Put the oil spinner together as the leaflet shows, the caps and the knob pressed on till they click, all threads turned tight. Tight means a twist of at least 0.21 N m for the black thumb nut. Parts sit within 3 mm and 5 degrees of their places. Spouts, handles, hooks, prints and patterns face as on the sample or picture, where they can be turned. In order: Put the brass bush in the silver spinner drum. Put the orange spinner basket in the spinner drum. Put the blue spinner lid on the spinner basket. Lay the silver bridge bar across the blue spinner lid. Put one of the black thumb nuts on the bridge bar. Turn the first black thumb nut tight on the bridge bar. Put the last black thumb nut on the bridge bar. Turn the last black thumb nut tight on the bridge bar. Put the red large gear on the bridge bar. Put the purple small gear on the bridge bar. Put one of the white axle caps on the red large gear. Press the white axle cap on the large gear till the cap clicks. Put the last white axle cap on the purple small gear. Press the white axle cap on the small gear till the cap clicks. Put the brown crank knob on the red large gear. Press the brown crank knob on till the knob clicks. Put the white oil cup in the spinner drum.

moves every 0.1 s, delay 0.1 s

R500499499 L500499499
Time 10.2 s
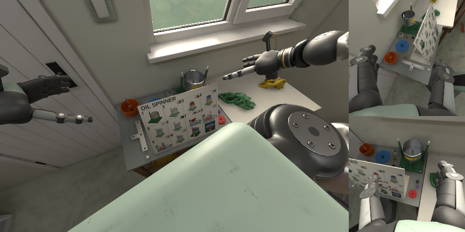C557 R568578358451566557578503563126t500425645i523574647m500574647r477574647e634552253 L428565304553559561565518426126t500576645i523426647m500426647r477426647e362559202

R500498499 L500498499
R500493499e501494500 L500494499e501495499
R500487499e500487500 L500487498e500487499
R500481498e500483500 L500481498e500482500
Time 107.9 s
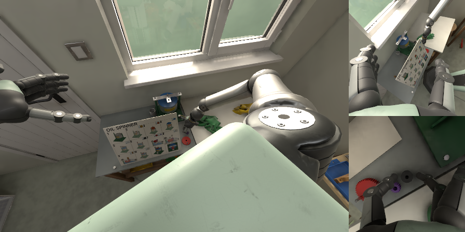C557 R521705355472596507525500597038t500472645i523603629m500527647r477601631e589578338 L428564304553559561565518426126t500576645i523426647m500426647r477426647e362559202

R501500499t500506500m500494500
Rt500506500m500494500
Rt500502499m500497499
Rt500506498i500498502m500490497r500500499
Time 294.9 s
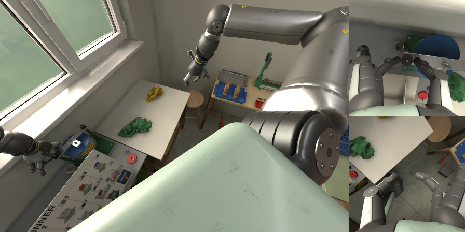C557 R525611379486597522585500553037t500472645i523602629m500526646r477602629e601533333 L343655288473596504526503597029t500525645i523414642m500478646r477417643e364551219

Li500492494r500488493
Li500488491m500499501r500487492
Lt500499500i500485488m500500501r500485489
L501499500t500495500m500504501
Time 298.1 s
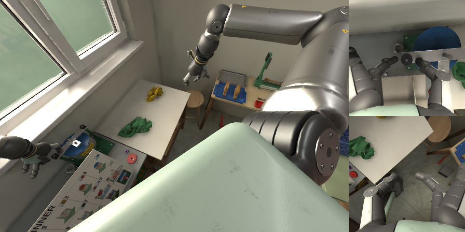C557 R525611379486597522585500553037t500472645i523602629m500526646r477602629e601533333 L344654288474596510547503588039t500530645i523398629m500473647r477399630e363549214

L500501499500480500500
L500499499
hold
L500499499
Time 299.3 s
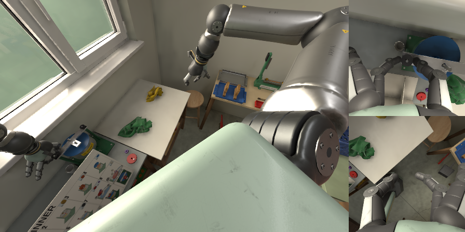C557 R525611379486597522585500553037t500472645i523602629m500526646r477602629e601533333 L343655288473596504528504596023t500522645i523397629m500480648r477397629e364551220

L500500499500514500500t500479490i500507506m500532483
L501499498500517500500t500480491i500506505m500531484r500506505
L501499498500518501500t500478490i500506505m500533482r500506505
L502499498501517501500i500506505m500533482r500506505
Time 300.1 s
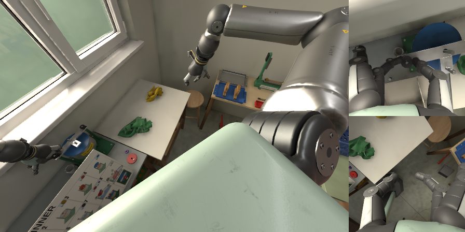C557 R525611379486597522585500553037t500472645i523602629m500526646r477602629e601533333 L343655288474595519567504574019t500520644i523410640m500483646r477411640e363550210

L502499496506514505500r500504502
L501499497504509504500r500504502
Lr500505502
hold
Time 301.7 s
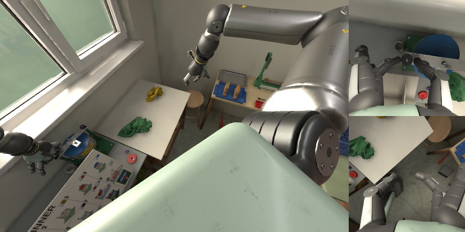C557 R525611379486597522585500553037t500472645i523602629m500526646r477602629e601533333 L344655288473596505527503596027t500524644i523413641m500479646r477418643e364550218

Li500497498m500499500r500496498
Lt500501500i500491494m500498501r500489493
Lt500499500i500485488m500499501r500481487
L500500500500500501500t500495500m500503501r500484488
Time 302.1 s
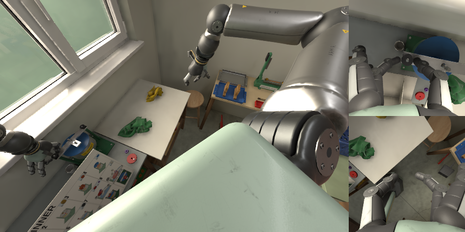C557 R525610379486597522585500553037t500472645i523602629m500526646r477602629e601533333 L344655288473596504525503597028t500524645i523408638m500478646r477411639e364550220

Lt500496500i500492493
Lt500496500m500505500
L500500499500502500500t500497499i500499500m500507498r500499499
L500500499500503500500t500488496i500504504m500520492r500503503
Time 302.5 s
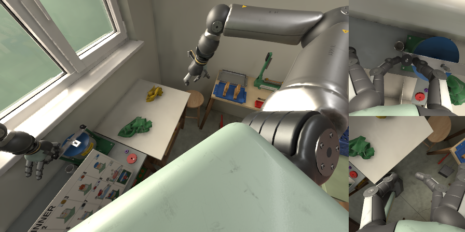C557 R525611379486597522585500553037t500472645i523602629m500526646r477602629e601533333 L343655288472596504526503597023t500521645i523397629m500480647r477398629e364551220

L500500499500505500500t500479491i500506505m500532484r500506505
L501499499500510500500t500477489i500508507m500534482r500506505
L501499498500515500500t500477489i500507505m500534482r500506505
L501499498500517500500i500506505r500506505
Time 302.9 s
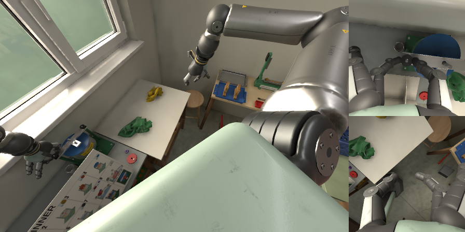C557 R525611379486597522585500553037t500472645i523602629m500526646r477602629e601533333 L344655288473596507536504593020t500520644i523404635m500481646r477403634e364550219

L501499498500517500500i500507505r500507505
L502499497500518501500i500507504r500507505
L503499496501518502500
L504499496502517503500i500504502m500533483r500505503
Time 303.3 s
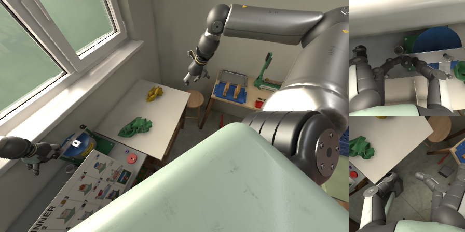C557 R525611379486597522585500553037t500472645i523602629m500526646r477602629e602533333 L343655288474596514558504581018t500519644i523412641m500483646r477410639e363550214

L504499495503516504500i500506503r500503502
L503499495505516505500
L503499494506515505500i500506503r500502501
L503499495504509503500
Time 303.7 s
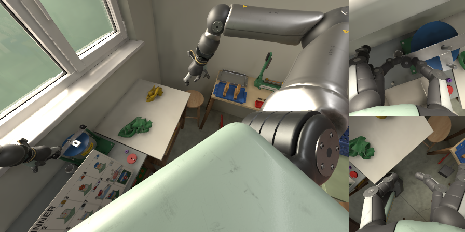C557 R525611379486597522585500553037t500472645i523602629m500526646r477602629e601533333 L344655288472592527576504565019t500519644i523419644m500482646r477414642e362550203

L502499496501504501500i500504501
Lr500501501
hold
Lt500483493m500526488r500502501
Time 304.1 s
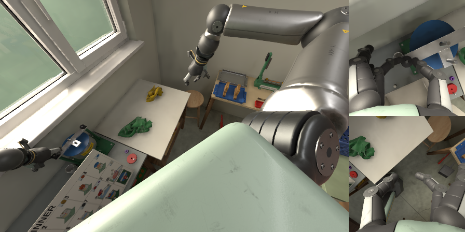C557 R525611379486597522585500553037t500472645i523602629m500526646r477602629e601533333 L343655288472591529578504562019t500519644i523423645m500482646r477415643e362550202

L502499497499498499500t500494498i500499500m500509497r500500499
L502498497497495498500t500501500m500500501r500499499
L502497498495490496500m500499500r500498499e501495521
L501496499494485494500
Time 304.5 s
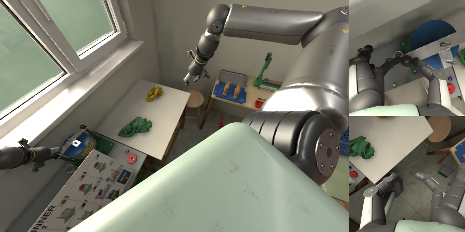C557 R525611379486597522585500553037t500472645i523602629m500526646r477602629e601533334 L344655288473593524573504568023t500521645i523422645m500481647r477415642e362550206

L501497500495478494500t500500499m500500499
L501499500497471495500t500502500m500498500
L501501501498467498500t500503500m500498500
L500502500499469499500t500503500m500498500
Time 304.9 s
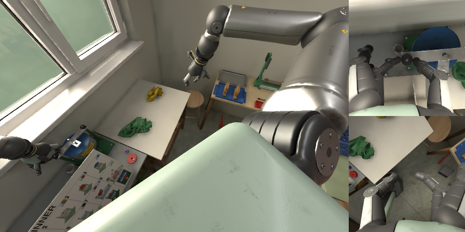C557 R525611379486597522585500553037t500472645i523602629m500526646r477602629e601533333 L344654288474596510546503588024t500522644i523422645m500480646r477415642e363550214

L500501500500480500500
Lt500500499
Lt500501500i500488494m500499500r500492495
Li500487493m500499500
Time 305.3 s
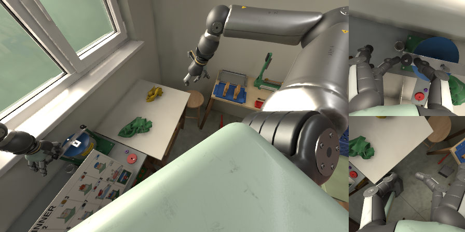C557 R525611379486597522585500553037t500472645i523602629m500526646r477602629e601533333 L344655288472596503524504597028t500524644i523422645m500478646r477415642e364551220

Lt500501501i500478485m500501500r500484487
L500501499t500497501m500504500
L500501499500501500500
L500501499t500496500m500504500
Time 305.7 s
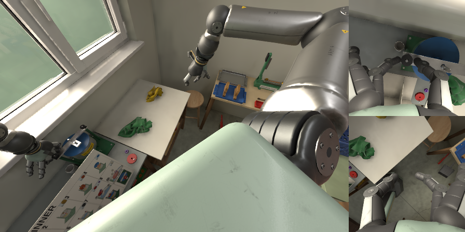C557 R525611379486597522585500553037t500472645i523602629m500526646r477602629e601533333 L343655288472596503524504597026t500524645i523400631m500480646r477403634e364552220

L500500499500502500500t500495500m500499500
L500499499500503500500t500492498i500501501m500512496r500496497
L500499499500505500500t500484494i500503503m500526489r500499499
L500500498500510500500t500478489i500506505m500536481r500503502
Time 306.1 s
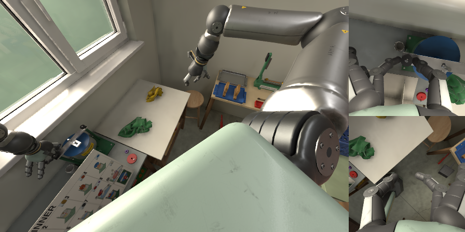C557 R525611379486597522585500553037t500472645i523602629m500526646r477602629e601533333 L343656288472596504528504596022t500521645i523399630m500481646r477401633e364552220

L500499498501515500500i500506505m500534482r500507505
L500499498501517500500t500477490i500506505m500535482r500506505e499496491
L501499498500517500500i500507505r500507505
L503499497500517501500t500477490i500507504m500533483r500507504
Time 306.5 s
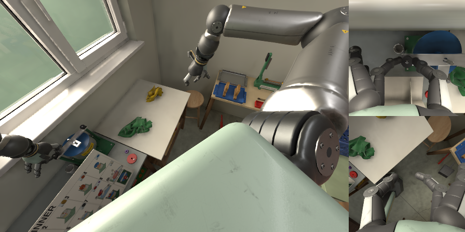C557 R525611379486597522585500553037t500472645i523602629m500526646r477602629e601533333 L343655288474596510547503588019t500520644i523405635m500483645r477406637e363550216

L503499497501517501500i500507504r500505503
L503499496502517502500i500507504r500506503
L504499495503517504500i500507504r500507504
L504499495503513504500
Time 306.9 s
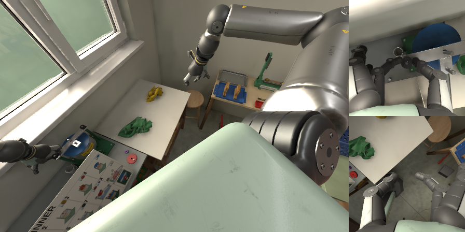C557 R525611379486597522585500553037t500472645i523602629m500526646r477602629e601533333 L343655288474595519567503574019t500520644i523414640m500484645r477414641e363549210

L504499495502508502500i500506503r500505503
L503499496502506502500i500505503
L503499496502505502500
L503499496502505502500
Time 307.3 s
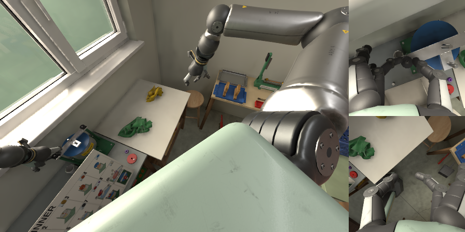C557 R525611379486597522585500553037t500472645i523602629m500526646r477602629e601533333 L343655288473593526575504566019t500520645i523421644m500483646r477420645e362550204

L502499496502505502500
L502499497501504501500
hold
hold
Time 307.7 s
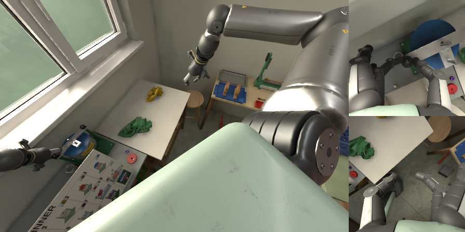C557 R525611379486597522585500553037t500472645i523602629m500526646r477602629e601533333 L343655288473592529578504562019t500520645i523422645m500483646r477420645e362550202

L502498497499498499500t500482493i500501500m500525489
L502497498497495498500t500494498i500501500m500509497
L502496498495490496500t500501500i500499500m500501500
L502495499495485494500i500499500m500500499
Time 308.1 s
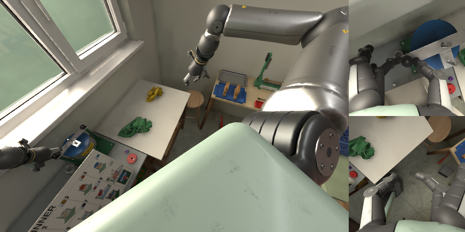C557 R525611379486597522585500553037t500472645i523602629m500526646r477602629e601533333 L343655288473594523573504568021t500522645i523422645m500482646r477421645e362550206

L502496499496478494500m500500499
L502498500497471496500t500500499m500499499
L501501501498467498500t500502500m500497500e504501533
L500502501499469499500t500503499m500497500
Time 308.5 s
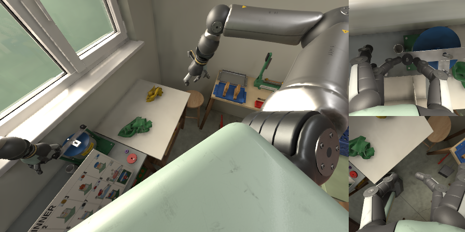C557 R525611379486597522585500553037t500472645i523602629m500526646r477602629e601533334 L344654288474596511547503588024t500523645i523421645m500481646r477421645e363550213

L499501500499480500500t500503500m500498500
Lt500501500
L500499499i500489494m500498500r500489493
Li500486492r500487492
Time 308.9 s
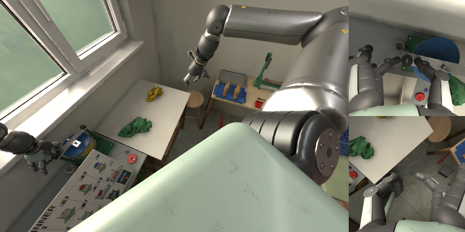C557 R525611379486597522585500553037t500472645i523602629m500526646r477602629e601533333 L343655288472596503524504597029t500525645i523421645m500478646r477420645e364551221

Li500478485m500500501r500479485
L501500499501500500500t500496500m500503501
L501501499
L501500499501501500500t500496500m500505500
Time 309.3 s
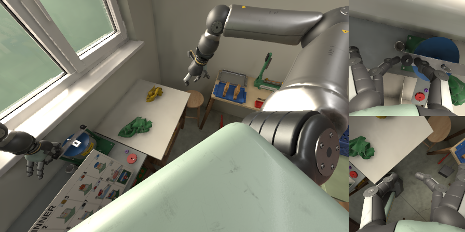C557 R525611379486597522585500553037t500472645i523602629m500526646r477602629e601533333 L343655288472596504524503597027t500524645i523400631m500479647r477400631e364551221

L501499499500502500500t500496500m500504500
L501499499500503500500t500497499m500507498
L501500499500505500500t500488496i500503503m500520492r500502502
L500500499500510500500t500480491i500506505m500532483r500505504
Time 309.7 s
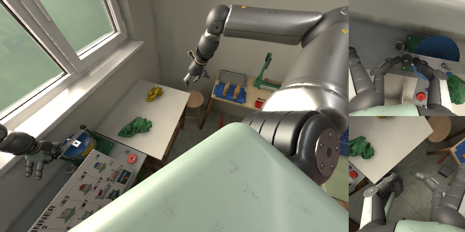C557 R525611379486597522585500553037t500472645i523602629m500526646r477602629e601533333 L344655288472596505528503596023t500521645i523398630m500480647r477398629e364551220

L500499499500515500500t500477490i500506505m500535481r500506505
L501499499500517500500t500477490i500506505r500506505
L501499498501517500500i500506505r500506505
L502499498501518501500i500507505r500507505
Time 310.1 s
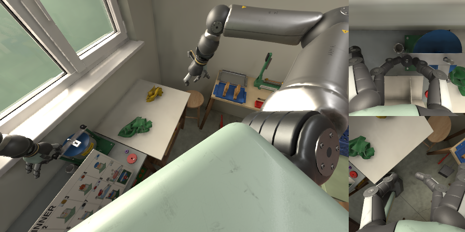C557 R525611379486597522585500553037t500472645i523602629m500526646r477602629e601533333 L343656288474596512550503587020t500520644i523405636m500482646r477405635e363550215

L503499497501517501500r500507504
L503499497501512501500m500533483r500507504
L503499496501508501500i500504502r500507504
L503499497501506502500i500504503r500507504
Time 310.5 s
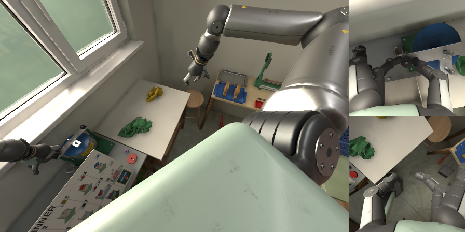C557 R525611379486597522585500553037t500472645i523602629m500526646r477602629e601533333 L343656288475595518565503576019t500520644i523411640m500483646r477413640e363550210

L503499497501506502500i500505503r500507503
L503499496501506501500r500506503
L503499496502507501500i500500499r500505502
L502499496504510503500i500500499r500503502
